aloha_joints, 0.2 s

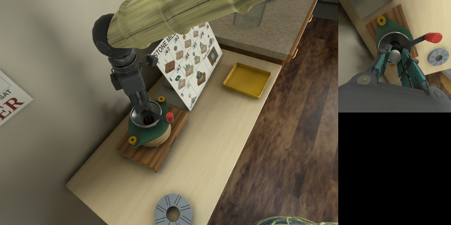R joints 142 -10 10 77 1 -64 139, 848 -24 230, 0 -1 -100, -81 58 -1, 27. Torso joints 576. Camera 525 183 675, 41 -41 -82, -80 -58 -12
[2.475, -0.179, 0.169, 1.349, 0.024, -1.111, 2.428, 0.24, 0.576]

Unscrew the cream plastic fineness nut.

[2.454, -0.093, 0.284, 1.349, -0.131, -1.115, 2.026, 0.01, 0.577]
